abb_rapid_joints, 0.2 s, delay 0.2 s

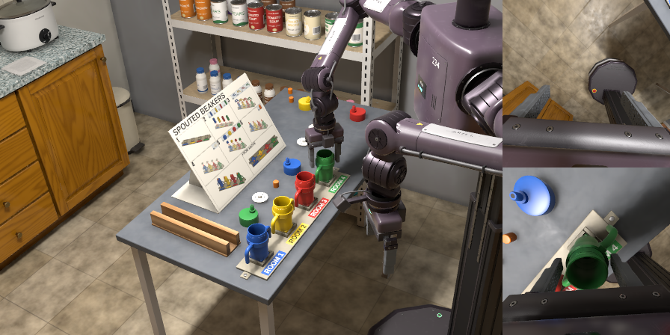R joints 85 75 -125 118 -54 -18 -150, 316 -326 87, 0 0 -100, -99 -12 0, 74. L joints 143 75 -141 133 -83 10 142, 342 311 299, 0 0 -100, 0 -100 0, 110. Torso joints 890. Base. Camera 656 1202 1183, -6 -81 -58, -99 12 -8
T_ROB_R: MoveAbsJ [85.1,75.1,-124.7,117.6,-54.4,-18.5,-149.9], vmax, fine, tool0;
T_ROB_R: g_MoveTo 73.5;
T_ROB_L: MoveAbsJ [143.4,75.3,-140.8,132.7,-83.1,9.7,142.4], vmax, fine, tool0;
T_ROB_L: g_MoveTo 110.0;
Set_torso [890.0];
Set_base [0.0,0.0,0.0];

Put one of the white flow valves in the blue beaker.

T_ROB_R: MoveAbsJ [88.1,78.0,-122.6,121.1,-59.7,-17.5,-148.5], vmax, fine, tool0;
T_ROB_L: MoveAbsJ [143.5,75.4,-140.8,132.8,-83.2,9.7,142.4], vmax, fine, tool0;
Set_base [-0.1,0.0,0.0];
